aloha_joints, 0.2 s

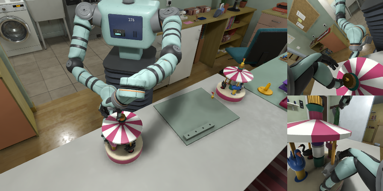R joints 45 13 -61 78 8 -62 137, 547 64 55, 33 59 -74, 91 -40 9, 81, tips 14 -7 102, 18 89 104, 3 89 105. L joints 77 24 -43 41 129 -105 -41, 582 73 218, 0 1 -100, 19 98 1, 35, tips 10 -14 104, 20 -62 105, 6 -62 105. Torso joints 321. Base. Camera 1002 263 711, -75 -12 -65, -18 98 2
[1.346, 0.415, -0.759, 0.708, 2.259, -1.840, -0.724, 0.44, 0.010, -0.014, 0.104, 0.020, -0.062, 0.105, 0.006, -0.062, 0.105, 0.790, 0.235, -1.064, 1.354, 0.138, -1.084, 2.394, 1.00, 0.014, -0.007, 0.102, 0.018, 0.089, 0.104, 0.003, 0.089, 0.105, 0.321, 0.000, 0.000, 0.000]

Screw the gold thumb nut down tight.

[1.256, 0.514, -0.776, 0.992, 2.160, -1.670, -0.524, 0.39, 0.013, -0.018, 0.104, 0.020, -0.062, 0.105, 0.006, -0.062, 0.105, 0.791, 0.230, -1.067, 1.333, 0.150, -1.072, 2.392, 1.00, 0.012, -0.006, 0.102, 0.018, 0.089, 0.104, -0.002, 0.086, 0.106, 0.320, 0.000, 0.000, 0.000]
